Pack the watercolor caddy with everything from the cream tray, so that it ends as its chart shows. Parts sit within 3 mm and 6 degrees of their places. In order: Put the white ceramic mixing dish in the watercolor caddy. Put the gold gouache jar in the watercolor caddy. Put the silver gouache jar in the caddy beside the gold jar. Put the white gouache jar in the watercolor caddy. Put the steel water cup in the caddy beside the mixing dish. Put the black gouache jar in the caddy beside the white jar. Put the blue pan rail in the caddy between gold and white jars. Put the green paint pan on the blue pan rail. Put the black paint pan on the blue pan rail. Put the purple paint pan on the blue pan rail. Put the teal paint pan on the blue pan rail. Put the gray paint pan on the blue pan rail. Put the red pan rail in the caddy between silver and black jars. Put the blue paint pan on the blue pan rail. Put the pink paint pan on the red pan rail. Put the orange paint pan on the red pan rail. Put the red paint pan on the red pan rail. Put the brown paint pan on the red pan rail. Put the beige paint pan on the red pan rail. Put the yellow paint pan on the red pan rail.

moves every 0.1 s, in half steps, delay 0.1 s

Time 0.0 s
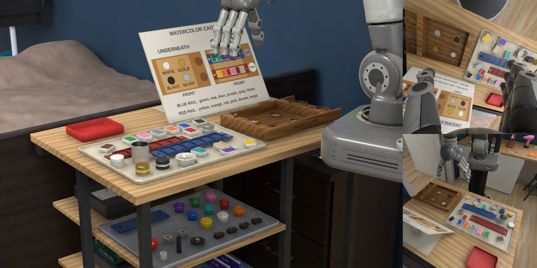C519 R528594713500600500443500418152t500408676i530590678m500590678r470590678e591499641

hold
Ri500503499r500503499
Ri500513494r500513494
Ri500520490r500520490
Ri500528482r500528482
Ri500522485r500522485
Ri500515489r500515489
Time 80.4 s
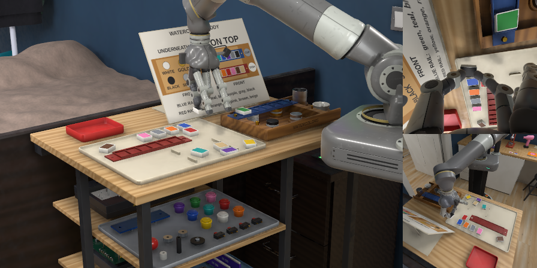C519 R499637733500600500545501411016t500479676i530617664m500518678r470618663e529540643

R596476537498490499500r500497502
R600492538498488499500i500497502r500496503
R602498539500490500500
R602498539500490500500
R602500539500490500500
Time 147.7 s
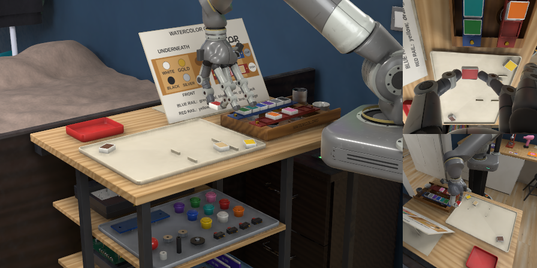C519 R516633716501600497562497422036t500469676i530618663m500529678r470618663e538525630

R608500519
R608498519
R608498519
R605502517498498499500
R594512516
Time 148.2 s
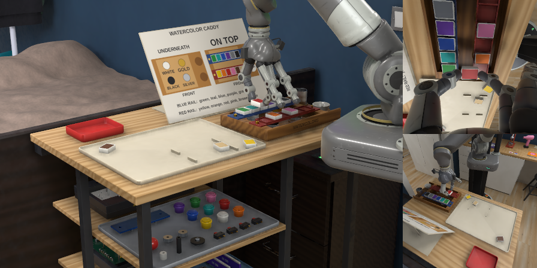C519 R544633721502600498563497423036t500469676i530618663m500529678r470618663e546519634

R579524514
R548528508501500498500
R519526504
R503514499
hold
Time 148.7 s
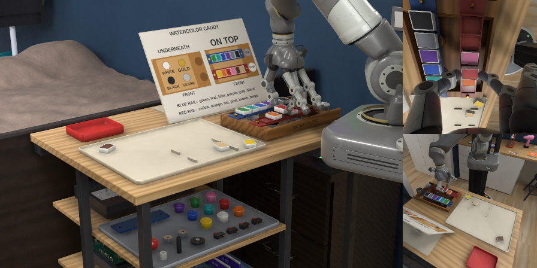C519 R558639723502600497564497423036t500469676i530618663m500529678r470618663e549518641

R500500500
hold
hold
hold
R498502499
R497508501
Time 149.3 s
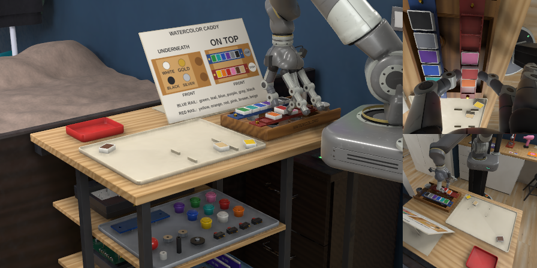C519 R558639723502600497564497423036t500469676i530618663m500529678r470618663e548518641

R499510502
R500510500
R500510500
R502508501
R502504501
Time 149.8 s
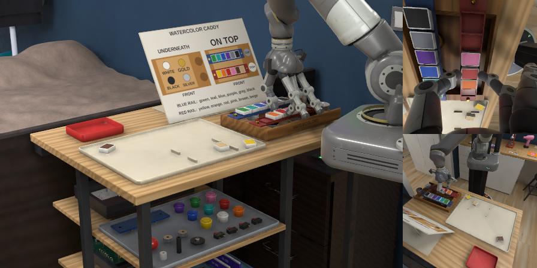C519 R558642723502600497564497423036t500469676i530618663m500529678r470618663e547519643

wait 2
Rt500501500m500498500
R500498500t500499500m500499500
Rt500498500m500502500
R500494500t500497500m500503500
R500484500
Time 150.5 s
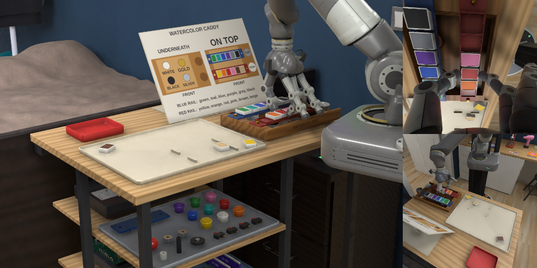C519 R558642723502600497564497423038t500468676i530618663m500530678r470618663e547519642

R497470498i500502498r500502498
R474458490500488500500i500504496r500504496
R446456481500474500500t500499500i500505495r500505496e523476467
R420474471500462500500i500505496
R405494465500454500500i500503497r500508493
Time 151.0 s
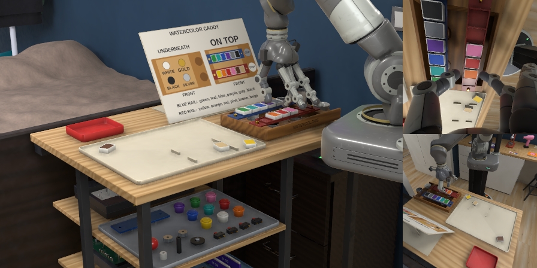C519 R552634721502600498571497430042t500466676i530617663m500532678r470618663e551515637

R397504463500452500500i500504497r500505496
R395506462500452500500i500505496
R398508461499452502500i500505496
R397508463501452503500i500505496
R399506464501452503500i500503497
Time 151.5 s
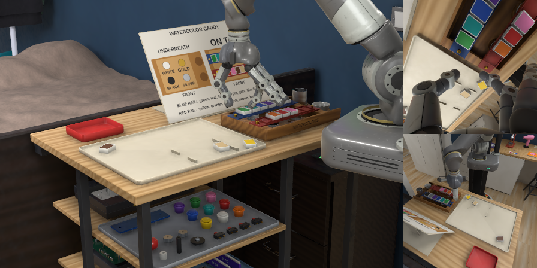C519 R521634710503600499596497473043t500466676i530623659m500532678r470624657e548517629

R397506463499452502500i500502498
R397506463499452502500
R397506463501452503500
R397506463501452503500
R399506464498450503500
